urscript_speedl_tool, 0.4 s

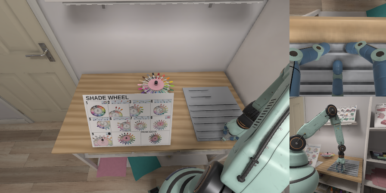R 455 716 290, 0 100 -1, -88 0 47, 30, tips 0 -23 146, 20 12 146, -20 11 146. Base. Camera 741, 0 78 62, 100 0 0

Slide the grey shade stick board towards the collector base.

speedl(in_tool([-0.034, 0.016, 0.002, 0.00, 0.00, 0.00]), a=5)
rq_move(200)
set_thumb([0.000, 0.000, 0.000])
set_index([0.000, 0.000, 0.000])
set_middle([0.000, 0.000, 0.000])
set_base([0.000, 0.000, 0.000])
